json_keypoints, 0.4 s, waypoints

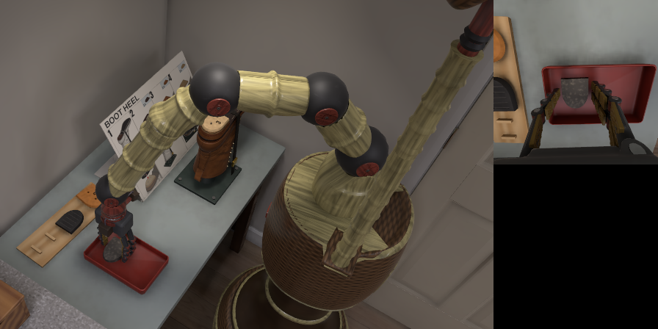R 554 300 26, 0 0 -100, -100 8 0, 69. Camera 101 928 1372, 14 -63 -76, -90 -39 16
{"arm": {"points": [554.2, 298.9, 146.3, 598.7, 296.0, 26.3, 509.6, 303.0, 26.4]}}

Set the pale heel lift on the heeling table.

{"arm": {"points": [552.7, 290.8, 193.7, 602.0, 287.4, 73.6, 502.9, 295.2, 73.9]}}
